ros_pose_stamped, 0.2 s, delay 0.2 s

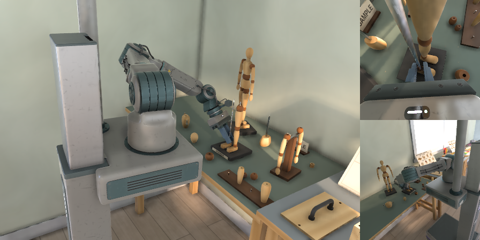R 504 204 52, 30 -54 -78, -88 -48 0, 17. Base. Camera -261 -812 703, 41 81 -41, 90 -44 4
pose: {position: {x: 0.5037, y: 0.2043, z: 0.0519}, orientation: {x: 0.813, y: -0.481, z: 0.282, w: 0.168}}
gripper: {position: 0.0168}
base: {forward: 0.0000, left: 0.0000, turn_left: 0.000}

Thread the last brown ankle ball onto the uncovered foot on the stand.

pose: {position: {x: 0.5037, y: 0.2045, z: 0.0518}, orientation: {x: 0.813, y: -0.481, z: 0.282, w: 0.167}}
gripper: {position: 0.0317}
